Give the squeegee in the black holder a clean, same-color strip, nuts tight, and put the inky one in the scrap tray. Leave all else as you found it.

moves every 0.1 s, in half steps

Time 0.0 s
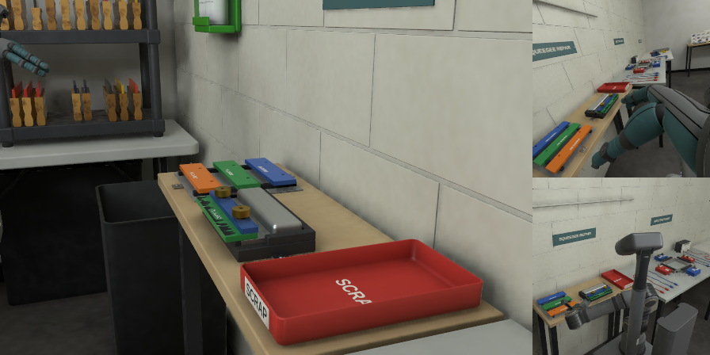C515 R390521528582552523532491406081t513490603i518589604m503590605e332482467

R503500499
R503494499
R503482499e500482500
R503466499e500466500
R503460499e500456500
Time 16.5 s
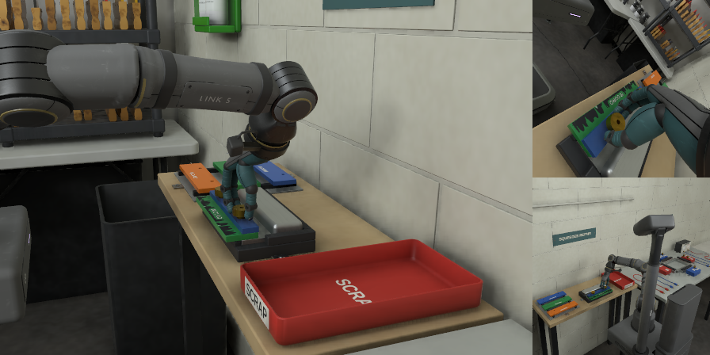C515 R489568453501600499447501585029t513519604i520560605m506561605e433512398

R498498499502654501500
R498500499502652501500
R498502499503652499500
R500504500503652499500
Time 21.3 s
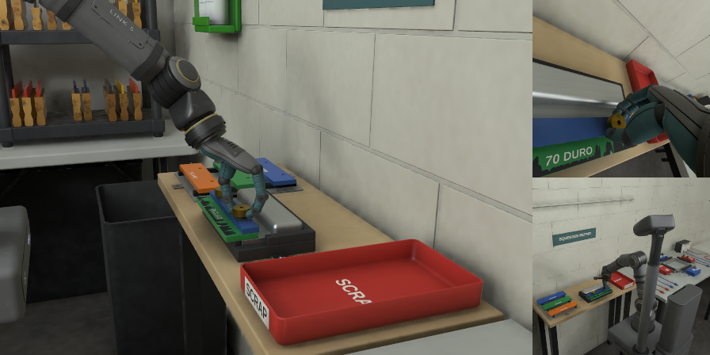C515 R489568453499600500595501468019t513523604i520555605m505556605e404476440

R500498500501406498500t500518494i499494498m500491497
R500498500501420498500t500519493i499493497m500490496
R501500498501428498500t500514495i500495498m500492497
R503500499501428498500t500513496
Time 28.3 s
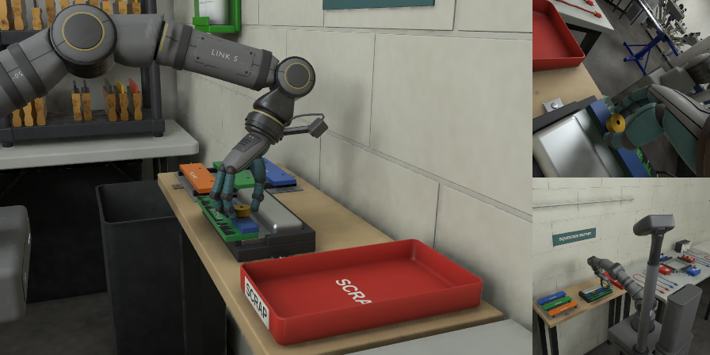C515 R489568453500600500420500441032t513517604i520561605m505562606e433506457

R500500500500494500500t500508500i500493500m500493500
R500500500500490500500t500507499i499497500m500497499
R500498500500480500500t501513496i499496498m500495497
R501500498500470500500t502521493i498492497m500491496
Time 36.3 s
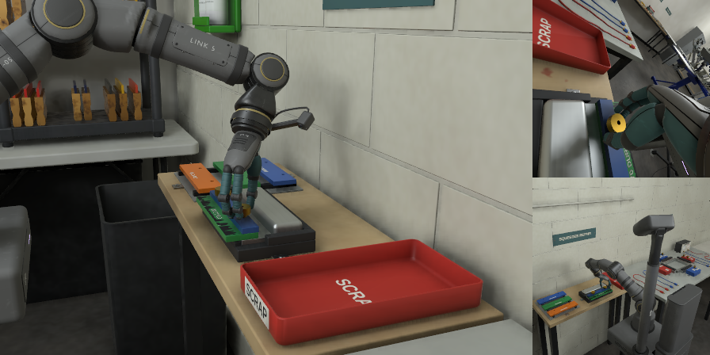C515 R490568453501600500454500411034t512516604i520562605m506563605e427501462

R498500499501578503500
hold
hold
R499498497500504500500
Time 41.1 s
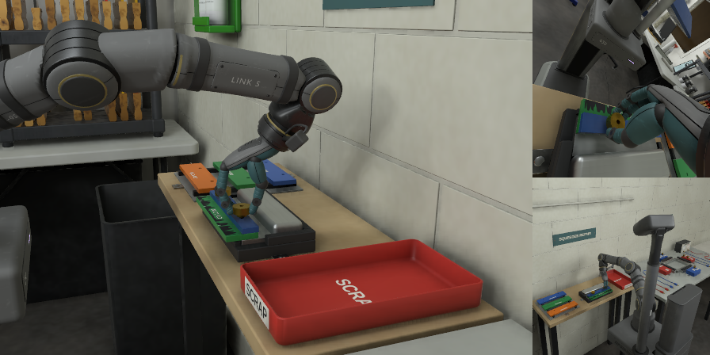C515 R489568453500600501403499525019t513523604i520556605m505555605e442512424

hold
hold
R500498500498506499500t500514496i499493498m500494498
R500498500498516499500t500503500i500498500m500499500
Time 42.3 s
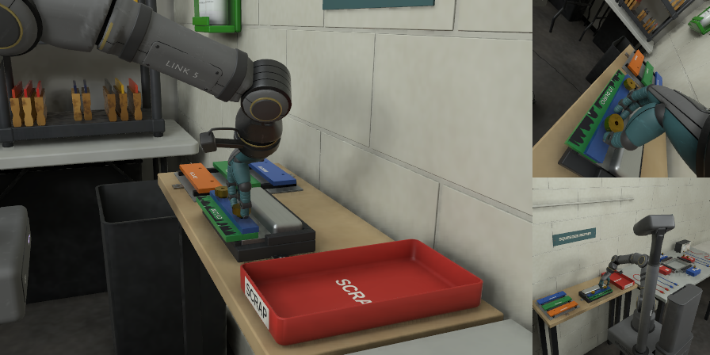C515 R489567454500600500486500599033t513517604i520562605m505562605e427494410

R501500498502654501500
R501502498500654500500
R500502496500650500500
R500502496498644499500
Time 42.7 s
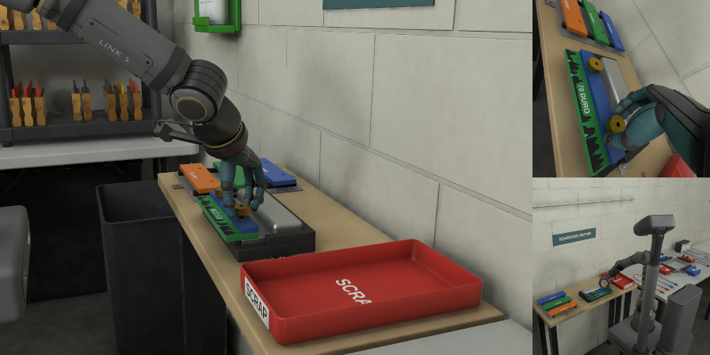C515 R489568454499600499566501575033t513516604i520562605m505562605e412480416

R500500496501622498500
R503496497501594496500
R504494500501572496500
R504496501501562498500
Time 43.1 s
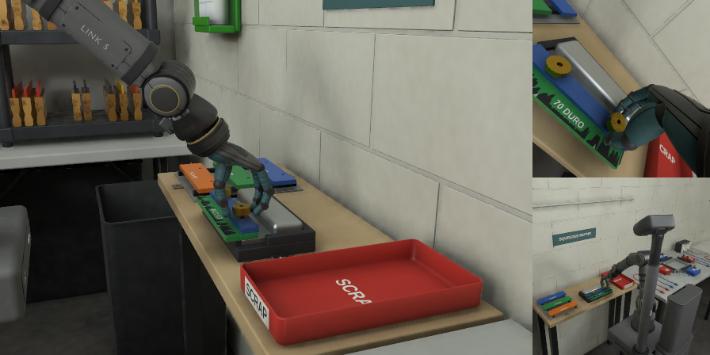C515 R489568453499600500595501530033t513516604i520562605m505562605e404475429

R501496503501560498500
R501496503501562498500e483498558
R502496501501568498500
R504496500501572498500
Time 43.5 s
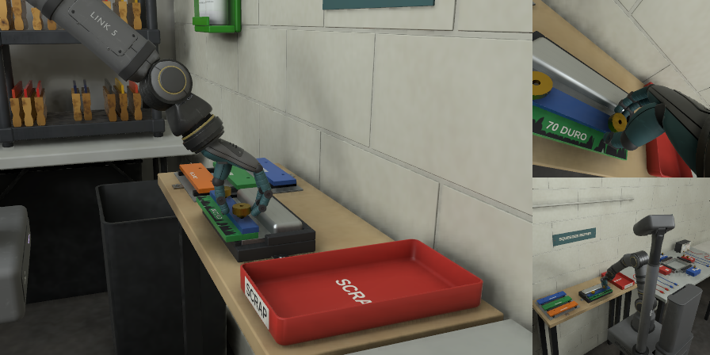C515 R489568454499600500600501501033t513516604i520562605m505562605e401474439

R505496498499574497500
R505496498498590499500
R505496498498614499500
R504498500498636499500
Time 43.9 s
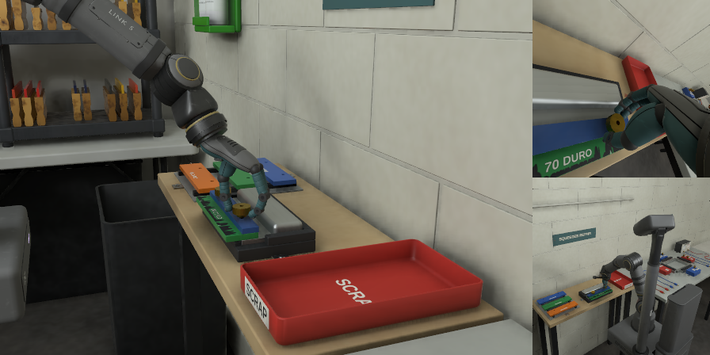C515 R489568453499600501589501453033t513516604i520562605m505562605e402477448

R503498499499646497500
R500500500498650499500
R497500501498652499500
R497502501499652502500
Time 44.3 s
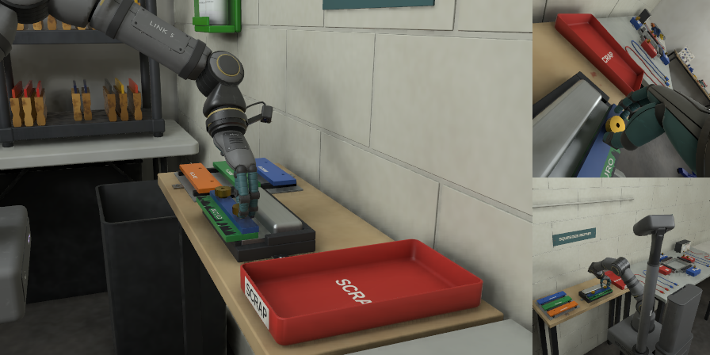C515 R490567453501600500514500401033t513516604i520562605m505562605e411487461

R497502501499652502500
R497502501501650503500
R497502501502650501500
R498500499501620503500
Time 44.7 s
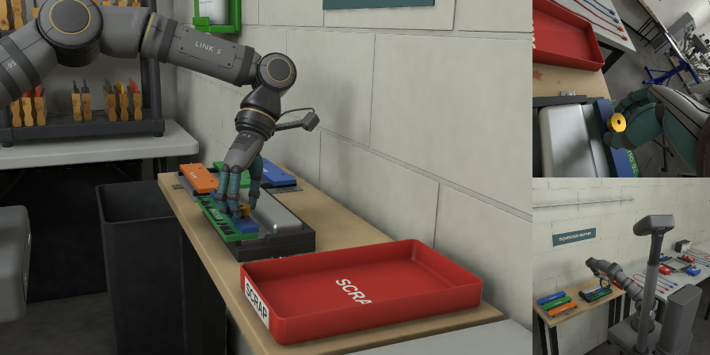C515 R490568453501600500435501424033t513516604i520562605m505562605e427502464

R499498497499574502500
R499498497
hold
hold
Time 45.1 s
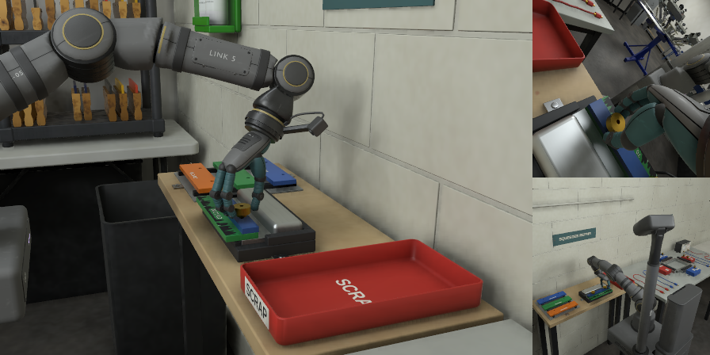C515 R489568453500600499420500440033t513516604i520562605m505562605e432507461

hold
Rt500504500i500497500m501496500
R501498498502498501500t500510500i500492500m501491500
R501500498502494501500t500512500i500489500m500488500
R501500498500490500500t500505499i500498500m500498499
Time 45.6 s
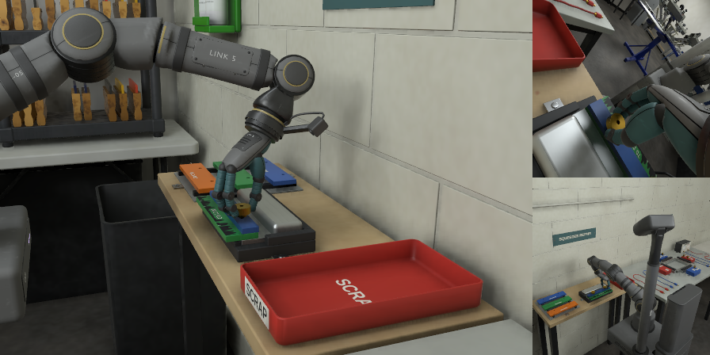C515 R489567453500600500420500440022t513522605i520557606m506557606e432507461

R500500500500482500500t501510497i500497499m499496497
R502500501500470500500t501516494i499495497m500494496
R500500500500452500500t501516495i499494498
R501498498500430500500t501514496i499492498m500492498
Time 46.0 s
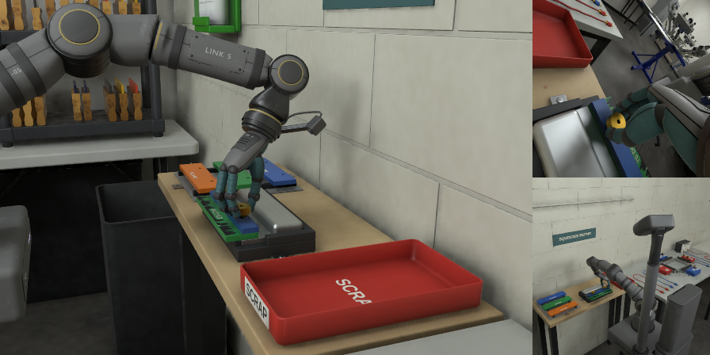C515 R489568453500600500428500431021t513524604i520557605m505557605e430505462

R501498498500406500500
R501498498500384500500
R501498498500372500500
R501498498500366500500
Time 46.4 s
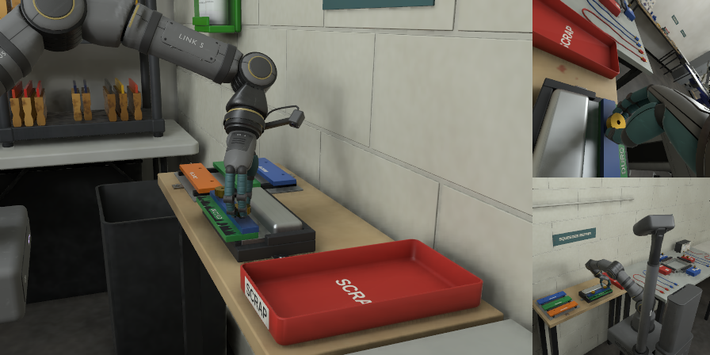C515 R489568453500600500481500402020t513523604i520556605m505556605e419495465

R502498501500364500500t501516495
R502498501500362500500t501518494i499492498m500492497
R502498501500362500500t502521493i499491497m500491496
R502500501501362498500
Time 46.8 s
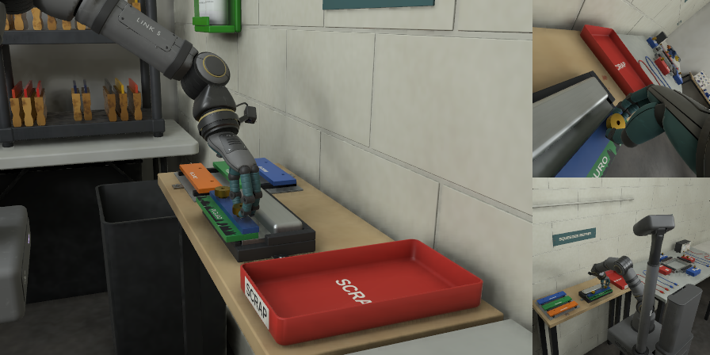C515 R489567453499600500555500416020t513523604i520556605m505556605e406482458

R501500503501362498500
R499500502502366501500
R499498502500386500500
R502498501501408498500t502518494i498492498m500492497
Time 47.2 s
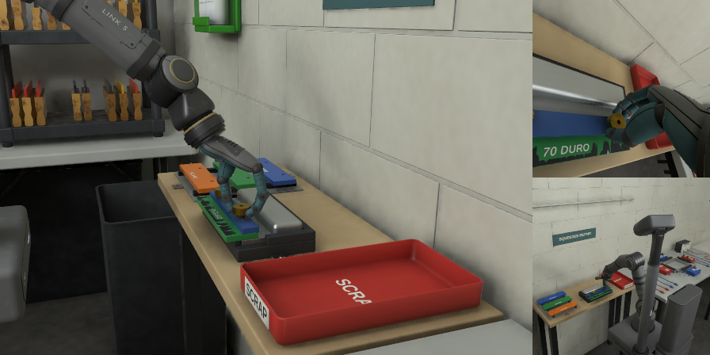C515 R489568453498600500597502476020t513524604i520556605m505556605e401475444

R502498501501424498500t501515495i498493498m500493497
R502498501501432498500t501514496m500493498
R503498499499434497500t501516495i499492498m500492497
R503498499499434497500t501515495e515504441
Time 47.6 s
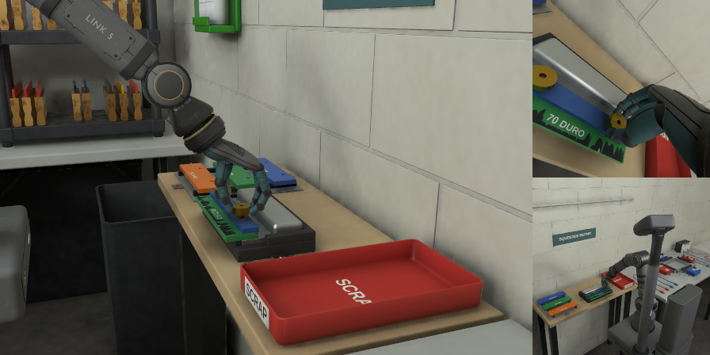C515 R489568453499600500599501516020t513524604i520556605m505556605e402474434

R503498499501432498500
R502498501501430498500t501518494
R502498501503416499500t502520493i499490497m500490497
R504498501503394499500
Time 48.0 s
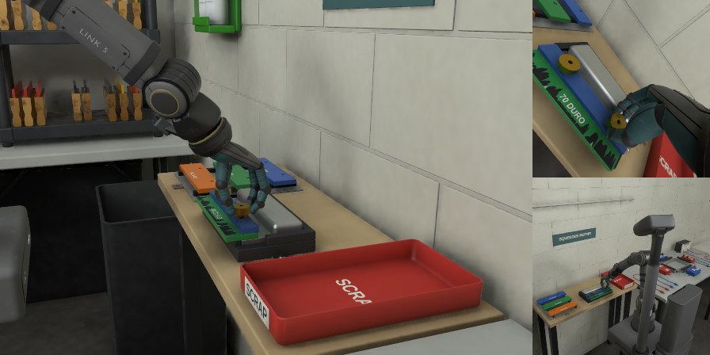C515 R489568453499600499585501553020t513524604i520556605m505556605e405476425

R504498501503376499500t501518494m500491497
R502498501503366499500t502520493
R502498501501364498500t502522493
R500498500500362500500
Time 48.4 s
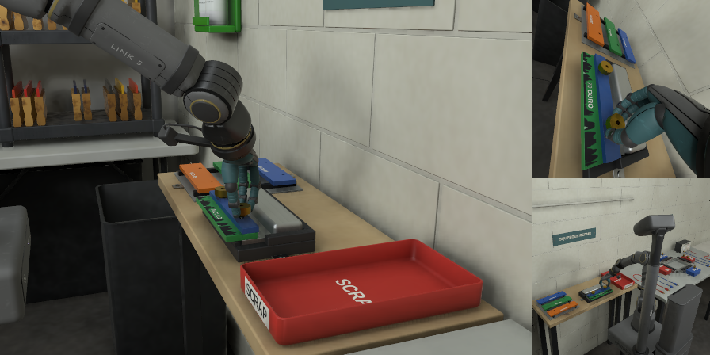C515 R489567453500600500530500595020t513522604i520555605m505555605e416484414

R500498500500362500500
R500500500500362500500
R501502498498362499500
R501504498497362501500
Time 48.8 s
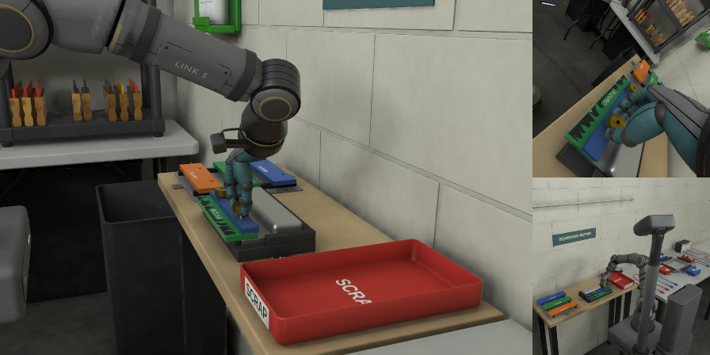C515 R489567453501600501455499589020t514523604i520555605m505555605e431497413

R501502498496362500500
R500502500496364500500
R500498500497394501500
R500494500497436501500
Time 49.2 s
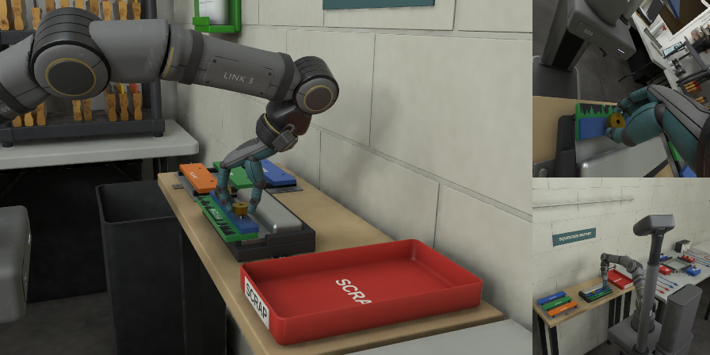C515 R489567453501600501409500542019t513524604i521556605m505555605e441509423

R500490500
R500486500t500520493i498490497
R500488500t500514495i498492498m501495498
hold
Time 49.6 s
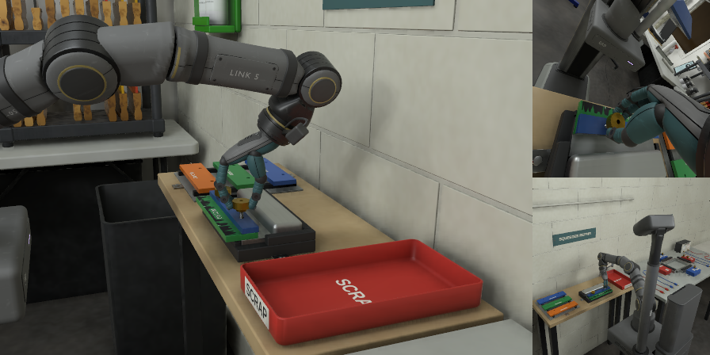C515 R489565453500600501403500524019t513524604i520556605m505556605e442510426

Rm500494498
Rt502516495m500493498
R499498497t502518494i498491497m500491497
Rt502520493i498489497
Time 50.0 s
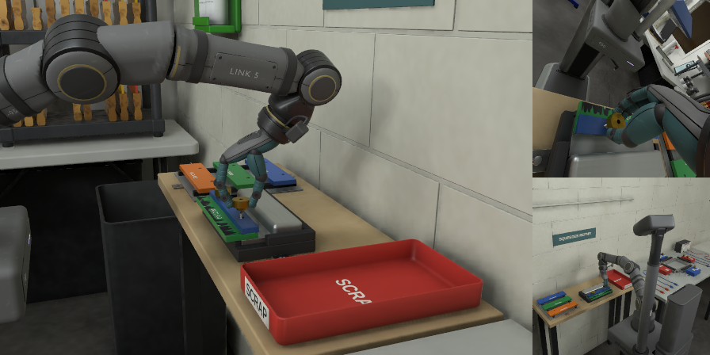C515 R489565453500600500403500524020t512524604i520556605m506556605e441510426

Rm499490496
R500496500500504500500t503520493
R502488501500516500500
R507482503500536500500
